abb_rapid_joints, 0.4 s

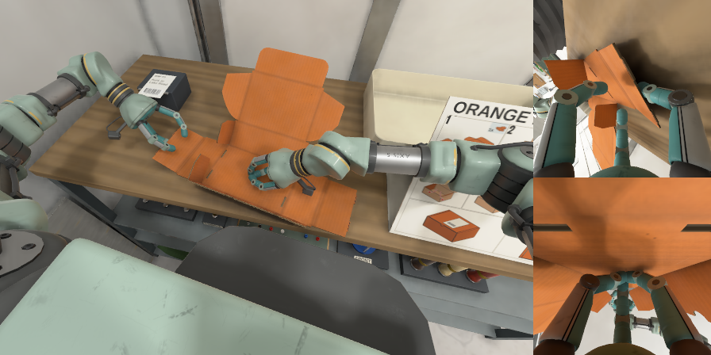R joints 77 14 -102 105 -128 39 126, 424 166 853, 7 72 -69, -83 42 36, 0, tips 0 1 142, 2 10 146, -7 5 148. L joints 51 67 -52 69 -95 112 45, 443 412 877, -7 -71 -70, 6 69 -72, 48, tips 0 32 146, 28 -16 146, -28 -16 146. Torso joints 340. Base. Head 19 55. Camera 92 24 1363, 54 18 -82, 32 -95 0
T_ROB_R: MoveAbsJ [77.4,14.1,-102.1,104.6,-128.3,38.6,126.1], vmax, fine, tool0;
T_ROB_R: g_MoveTo 0.0;
T_ROB_R: Set_thumb [0.0,0.7,142.4];
T_ROB_R: Set_index [2.0,9.6,145.9];
T_ROB_R: Set_middle [-6.9,5.3,147.6];
T_ROB_L: MoveAbsJ [50.6,66.7,-52.3,69.4,-95.2,112.2,45.5], vmax, fine, tool0;
T_ROB_L: g_MoveTo 47.5;
T_ROB_L: Set_thumb [0.0,31.6,146.5];
T_ROB_L: Set_index [27.8,-15.8,146.5];
T_ROB_L: Set_middle [-27.5,-15.7,146.4];
Set_torso [340.2];
Set_base [0.0,0.0,0.0];
Set_head [18.6,55.3];

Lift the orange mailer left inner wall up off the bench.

T_ROB_R: MoveAbsJ [76.8,13.4,-102.6,103.8,-128.5,38.7,126.1], vmax, fine, tool0;
T_ROB_R: g_MoveTo 44.6;
T_ROB_R: Set_thumb [0.0,22.5,126.5];
T_ROB_R: Set_index [-29.3,-16.7,112.5];
T_ROB_R: Set_middle [30.4,-17.3,111.0];
T_ROB_L: MoveAbsJ [52.4,67.9,-51.4,73.3,-95.0,113.2,49.3], vmax, fine, tool0;
T_ROB_L: g_MoveTo 47.9;
T_ROB_L: Set_thumb [0.0,31.1,146.3];
T_ROB_L: Set_index [27.6,-15.8,146.0];
T_ROB_L: Set_middle [-28.1,-16.4,146.0];
